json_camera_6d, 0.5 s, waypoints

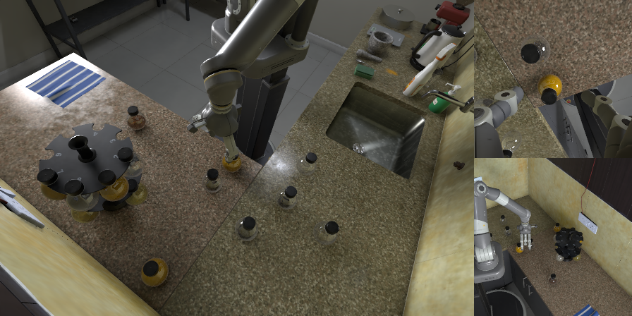R -55 -46 819, -7 53 84, -50 -75 43, 92, tips 0 -59 176, 30 125 157, 0 56 178, -30 124 157. Camera 840, 10 -54 -83
{"arm": {"position": [-0.055, -0.046, 0.819], "rotation": [-0.864, 0.391, -0.316, -0.498, -0.751, 0.433], "gripper": 0.092, "thumb": [0.000, -0.059, 0.176], "index": [0.030, 0.125, 0.157], "middle": [0.000, 0.056, 0.178], "ring": [-0.030, 0.124, 0.157]}}

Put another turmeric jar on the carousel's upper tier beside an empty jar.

{"arm": {"position": [-0.009, -0.048, 0.851], "rotation": [-0.868, 0.388, -0.310, -0.492, -0.757, 0.430], "gripper": 0.093, "thumb": [0.000, -0.060, 0.176], "index": [0.030, 0.124, 0.157], "middle": [0.000, 0.057, 0.178], "ring": [-0.030, 0.125, 0.157]}}
